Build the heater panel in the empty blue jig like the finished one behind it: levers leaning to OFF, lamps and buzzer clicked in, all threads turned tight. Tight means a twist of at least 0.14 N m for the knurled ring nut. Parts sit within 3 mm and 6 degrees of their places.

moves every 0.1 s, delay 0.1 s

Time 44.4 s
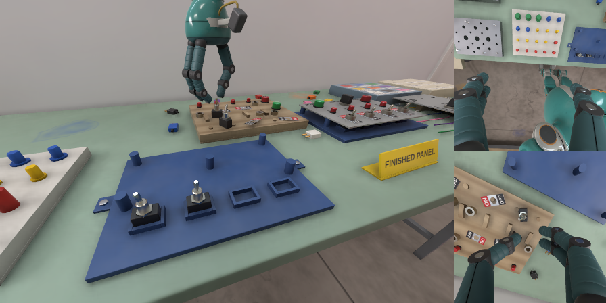C533 R493521340500600500429500429028t500477645i512522647m488522647e561461311 L410447251500600501595500530126t500575645i512426647m488426647e398408179 E482533

R518499493500502500500
R515506495500502500500
R508510498
hold
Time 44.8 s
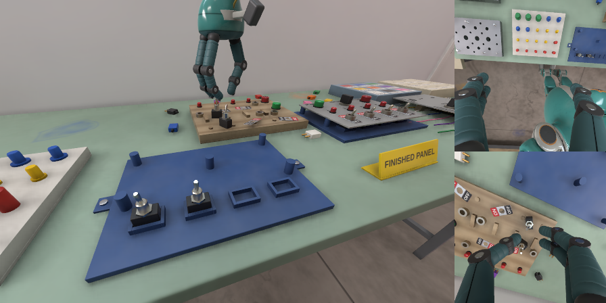C533 R500521338500600500427500432028t500477645i512522647m488522647e569461310 L410447251500600501595500530126t500575645i512426647m488426647e398408179 E482533

R500502500
R500500500
hold
R500501500
R500505500
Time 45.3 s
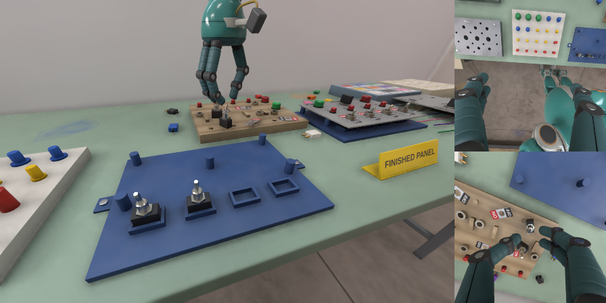C533 R500522338500600500427500432028t500477645i512522647m488522647e569461310 L410447251500600501595500530126t500575645i512426647m488426647e398408179 E482533

R500510500
R500516500
R500521501e500507501
R501522500
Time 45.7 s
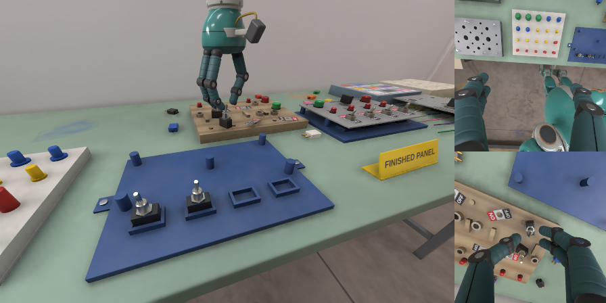C533 R500526338500600500427500432028t500477645i512522647m488522647e569463310 L410447251500600501595500530126t500575645i512426647m488426647e398408179 E482533

R501518500500499500500
R500511500
R500506500
R500503500
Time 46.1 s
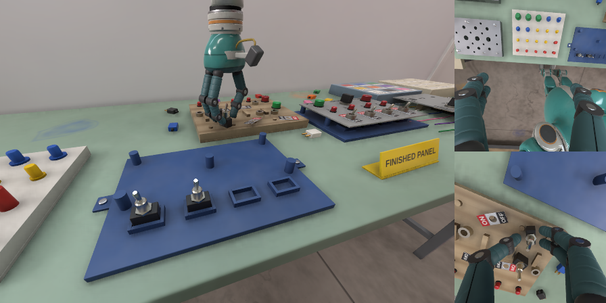C533 R500534338500600500428500431028t500477645i512522647m488522647e569466311 L410446251500600501595500530126t500575645i512426647m488426647e398408180 E482533

hold
hold
hold
Rt500505500i500495500m500494500
hold
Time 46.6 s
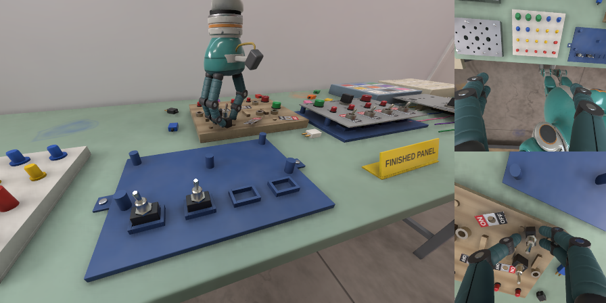C533 R500534338500600500427500431026t500478645i512521647m488521647e569466311 L410447251500600501595500530126t500575645i512426647m488426647e398408180 E482533

Rt500505500i500494500m500494500
Rt500505500i500494500m500494500
Rt500505500i500494500m500494500
Rt500502500i500494500m500494500
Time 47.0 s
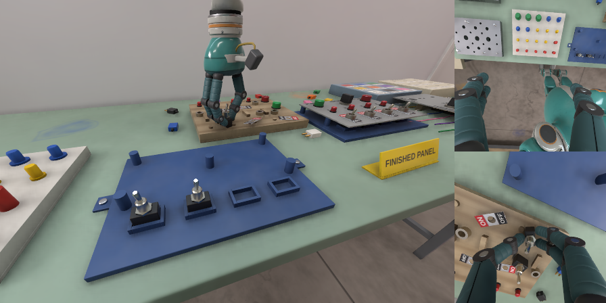C533 R500534338500600500427500431014t500483646i512515647m488514647e569466311 L410447251500600501595500530126t500575645i512426647m488426647e398408180 E482533

Rt500502499i500498499m500497499
Rt500507497i500496497m500495497
Rt500512495i500493496m500493496
hold
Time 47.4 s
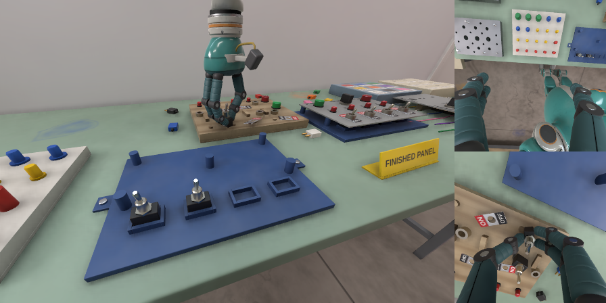C533 R500534338500600500427500431012t500484645i512513646m488513647e569466311 L410447251500600501595500530126t500575645i512426647m488426647e398408180 E482533

Ri500492497m500492497
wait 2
R500495500
R500489500
R500480500
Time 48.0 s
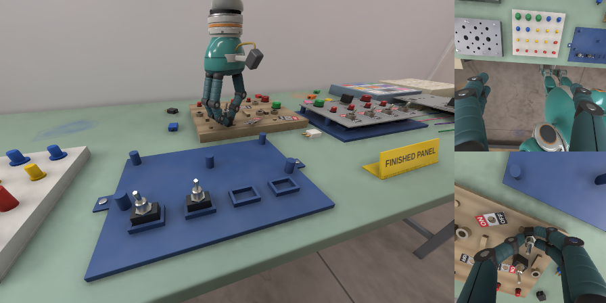C533 R500533338500600500427500431011t500485645i512513646m488513646e569465311 L410447251500600501595500530126t500575645i512426647m488426647e398408180 E482533

R500473499500501500500
R500470495500506500500
R501472489500513500500
R502479481500522500500e508485498
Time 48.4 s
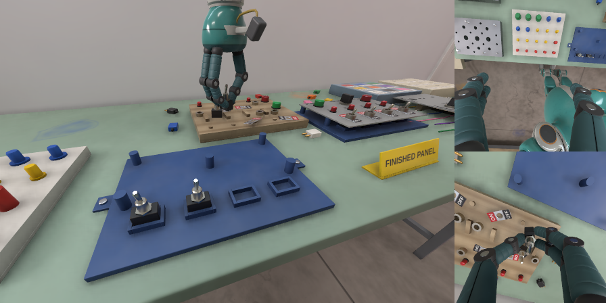C533 R500521336500600500423500436011t500485645i512513646m488513646e570459310 L410447251500600501595500530126t500575645i512426647m488426647e398408180 E482533

R503486473499530500500e510487497
R504493467499537500500e511492497
R505498464499542500500e512494497
R505501462499544500500
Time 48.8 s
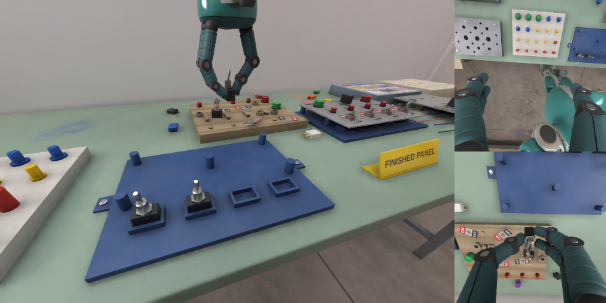C533 R502516324500600500402500479011t500485645i512513646m488513646e575455309 L410447251500600501595500530126t500575645i512426647m488426647e398408179 E482533

R505500462500544500500
R504500462500544500500
R504500462499545500500
R504500463499545500500e502492499
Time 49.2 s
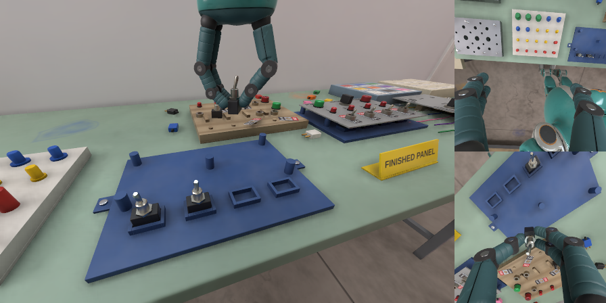C533 R504517307501600500410501544011t500485645i512513646m488513646e578454308 L410447251500600501595500530126t500575645i512426647m488426647e398408179 E482533

R504500463499544500500e500491499
R505504466499540500500e499496499
R504509472500533500500e497500500
R503518480499524499500
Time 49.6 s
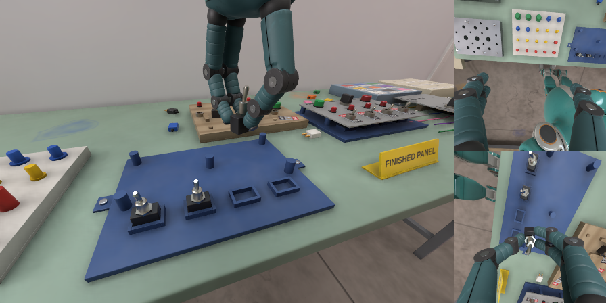C533 R506517293501600499447501585011t500485645i512513646m488513646e578451308 L410447251500600501595500530126t500575645i512426647m488426647e398408179 E482533

R501525487499515500500
R500526494500507500500
R500525498
R500518500
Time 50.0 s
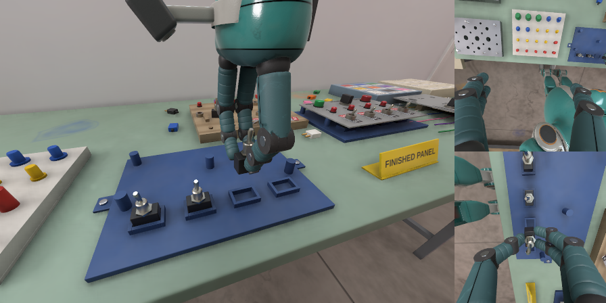C533 R507528287501600499470502595011t500485645i512513646m488513646e576458309 L410447251500600501595500530126t500575645i512426647m488426647e398408179 E482533

R501512501
R500505501
hold
hold
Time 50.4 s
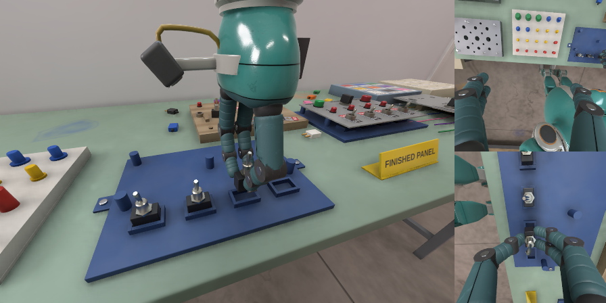C533 R507532287501600499470502595011t500485645i512513646m488513646e576460310 L410447251500600501595500530126t500575645i512426647m488426647e398408179 E482533

R500500500
hold
R500502500501501501500
R500505500503501501500
R500506500504500501500
R499505499503500500500
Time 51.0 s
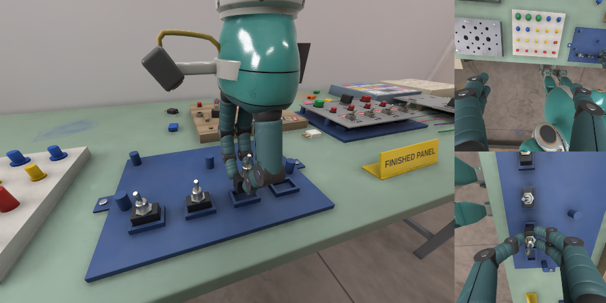C533 R507533287500600501470499596011t500485645i512513646m488513646e576460310 L410447251500600501595500530126t500575645i512426647m488426647e398408179 E482533

R499505499503500500500
R500505500
R500505500
R500505500
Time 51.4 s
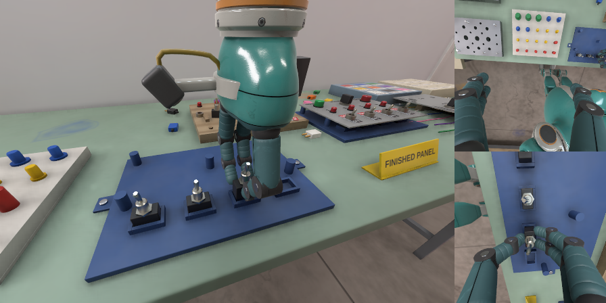C533 R507536287500600505470495595011t500485645i512513646m488513646e575462310 L410447251500600501595500530126t500575645i512426647m488426647e398408179 E482533

R500505500
R500504500
R500503500
R500502500
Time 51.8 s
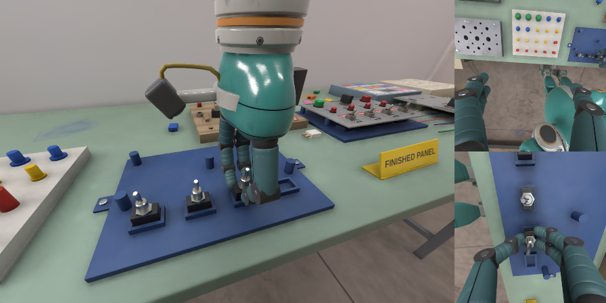C533 R507538287500600505470495595011t500485645i512513646m488513646e574463310 L410447251500600501595500530126t500575645i512426647m488426647e398408179 E482533

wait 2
Rt500505498i500496499m500496498
Rt500499500i500499500m500499500
Rt500498500i500502500m500501500
Rt500497500i500503500m500503500
Rt500497500i500504500m500504500
Rt500495500i500505500m500506500
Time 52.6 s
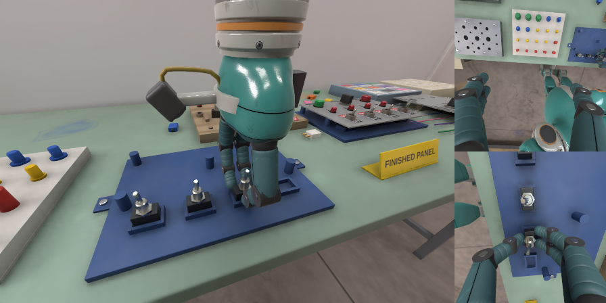C533 R507538287500600505470495595015t500482645i512515646m488515647e574463310 L410447251500600501595500530126t500575645i512426647m488426647e398408180 E482533

hold
Rt500498500i500503500
hold
hold
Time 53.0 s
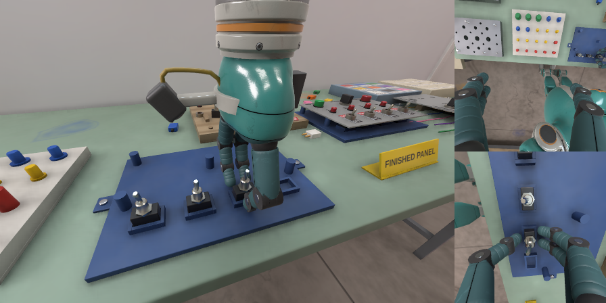C533 R507538287500600505470495595026t500478645i512520647m488521647e574463310 L410447251500600501595500530126t500575645i512426647m488426647e398408179 E482533

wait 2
R500495500
R500488500
R500479500
R500471500e503478498
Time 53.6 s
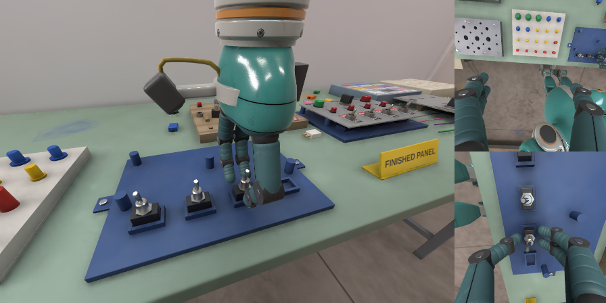C533 R507535287500600505470495595026t500478645i512521647m488521647e575460310 L410447251500600501595500530126t500575645i512426647m488426647e398408179 E482533

R500465502500497500500
R499464506500492500500t500499500i500501500m500501500
R498472514499484499500
R496481522499475498500i500501500m500501500
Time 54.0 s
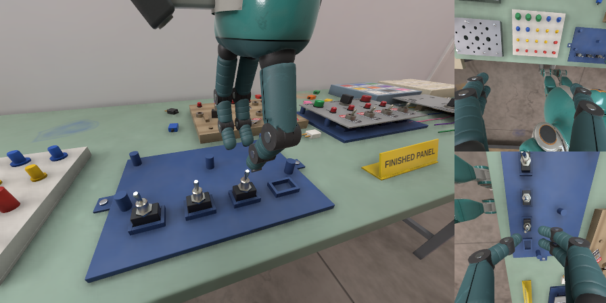C533 R506520289499600505462495592026t500477645i512521647m488521647e577451308 L410447251500600501595500530126t500575645i512426647m488426647e398408179 E482533

R495491529500465498500
R494497534500457498500
R495500536500454498500
R494500537500454498500
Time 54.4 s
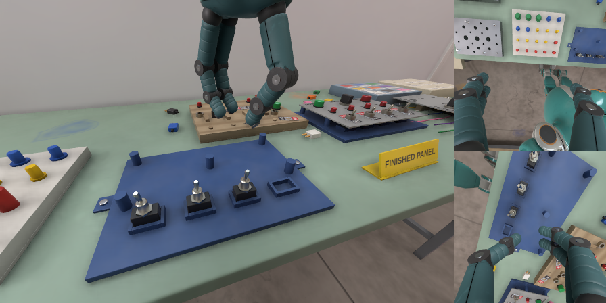C533 R504517302500600503419498558028t500477645i512522647m488522647e578452308 L410447251500600501595500530126t500575645i512426647m488426647e398408179 E482533

R494500537500454498500e494503502
R494500536500454498500e492503502
R494500536500454498500e491504502
R494500537500453499500
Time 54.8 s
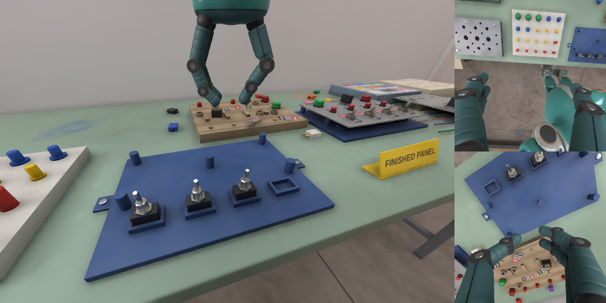C533 R501516318500600502400500493028t500477645i512522647m488522647e574454309 L410447251500600501595500530126t500575645i512426647m488426647e398408179 E482533

R494501536500454499500
R494500536500454499500
R494500536500453499500
R494500536500454499500
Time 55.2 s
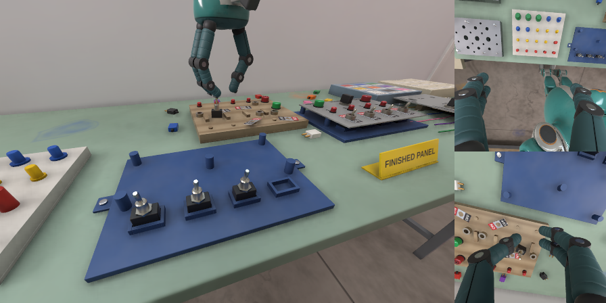C533 R499516334500600501428500431028t500477645i512522647m488522647e568457310 L410447251500600501595500530126t500575645i512426647m488426647e398408179 E482533

R494502535500456499500e478502501
R495504531500460499500
R496507525501468500500
R497510518501477500500
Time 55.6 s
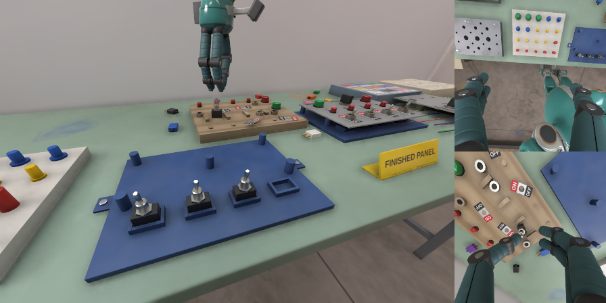C533 R496518349500600499482499402028t500477645i512522647m488522647e559460311 L410447251500600501595500530126t500575645i512426647m488426647e398408179 E482533

R498510510501487500500
R499509503500494500500
hold
R500502500
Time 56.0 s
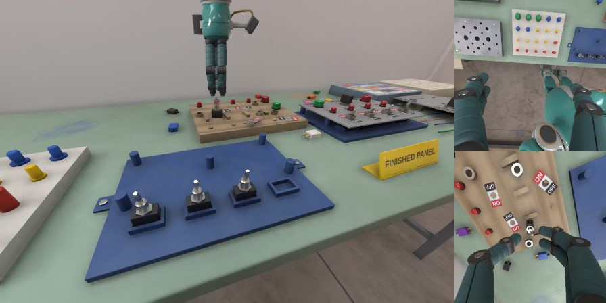C533 R495522353500600499499499400028t500477645i512522647m488522647e557462311 L410447251500600501595500530126t500575645i512426647m488426647e398408179 E482533

hold
hold
R500504500
R500510500
